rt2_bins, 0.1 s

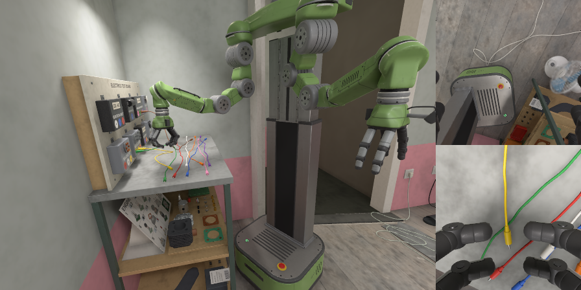R 536 -253 948, 8 2 -100, -100 -5 -8, 26, tips 19 -21 130, 18 21 131, -18 21 131, -18 -21 131. L 240 479 983, 0 -1 -100, 99 -14 0, 126, tips 18 74 147, 18 -74 147, -18 -74 147, -18 74 147. Base. Camera 876 598 1199, -58 -76 -28, -78 62 -7

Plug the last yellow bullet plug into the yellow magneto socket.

0 131 133 117 126 129 143 203 128 128 128 128 128 128 128 128 128 128 128 128 128 128 128 128 128 128 0 128 128 128 128 128 128 128 128 128 128 128 128 128 128 128
